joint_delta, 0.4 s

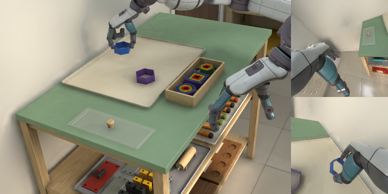R joints 130 40 -81 74 74 -66 24, 982 -235 107, 2 0 -100, 98 21 2, 39, tips 21 18 153, 21 100 155, 9 55 82. L joints 122 95 -40 135 90 -102 57, 468 442 256, 0 0 -100, -94 -35 0, 119, tips 22 14 152, 30 -130 154, 6 -130 154. Torso joints 268. Base. Camera 492 1254 843, 22 -81 -54, -97 -22 -6

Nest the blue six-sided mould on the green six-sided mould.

R501594501694498473578485t501509499i501490499m500501496 L500499501500500498500500 B500500500
